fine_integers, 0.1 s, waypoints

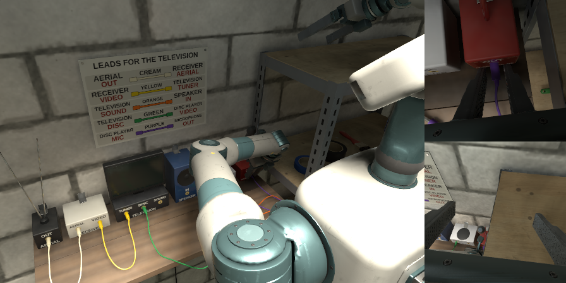R 551 -331 621, 79 14 -59, 7 -99 -14, 128. L 661 -230 43, 47 -1 -88, -1 -100 0, 29. Base. Camera -127 425 817, 74 -43 -52, -48 -87 3
55111,-33067,62103,-26672,-50,-13312,12800,66148,-22978,4282,30434,-87,7592,2898,0,0,0

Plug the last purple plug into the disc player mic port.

55130,-33023,62106,-26675,-60,-13329,12800,65746,-22926,5969,30531,-108,7364,2898,14,82,1
